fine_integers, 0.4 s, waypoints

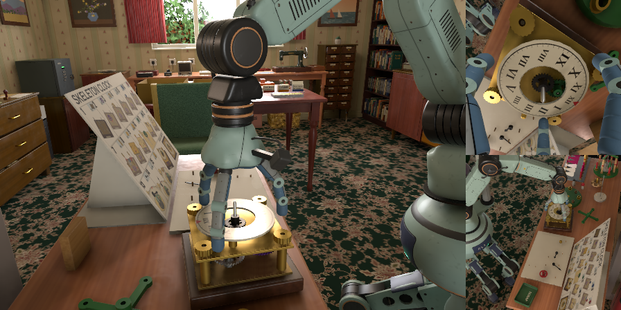R 353 383 99, 0 0 -100, 85 53 0, 139, tips 0 -78 146, 67 39 147, -67 39 147. Base. Camera 200 816 360, 32 -89 -33, -94 -33 -2
35331,38298,9889,-15280,-27431,-33,13947,0,-7773,14619,6720,3907,14676,-6723,3904,14678,0,0,0

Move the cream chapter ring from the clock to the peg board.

35328,38221,9820,-15278,-27437,-48,11701,0,-6473,14719,5720,3307,14676,-5723,3304,14678,-1,-1,0
